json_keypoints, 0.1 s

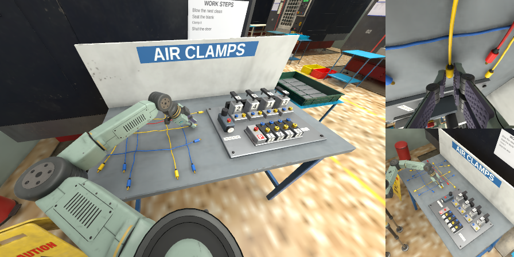R 754 -40 33, 31 -53 -78, 95 18 26, 13. Base. Head -4 44. Camera 238 -6 495, 72 -5 -69, -7 -100 0
{"arm": {"points": [715.8, 23.8, 127.1, 738.1, -43.2, 28.7, 769.0, -37.5, 37.2]}, "base": [0.0, 0.0, 0.000], "head": [-0.069, 0.766]}

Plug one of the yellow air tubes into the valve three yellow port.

{"arm": {"points": [715.9, 23.9, 146.1, 744.0, -42.1, 49.4, 763.0, -38.6, 54.6]}, "base": [0.0, 0.1, 0.000]}
